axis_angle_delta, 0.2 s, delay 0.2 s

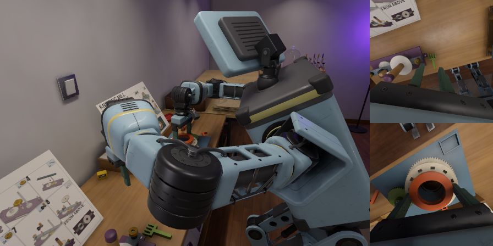R 467 -95 135, 1 1 -100, 24 97 1, 100. L 484 310 211, -1 -1 -100, -49 -87 1, 34. Base. Camera 168 761 620, 29 -86 -41, -95 -30 -4

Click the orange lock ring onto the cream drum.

right position: 0.0 0.0 -0.8; rotation: 0.80 -0.60 -0.04 0.2; gripper: 9.1
left position: 0.0 0.0 0.0
base: 0.0 0.0 0.0
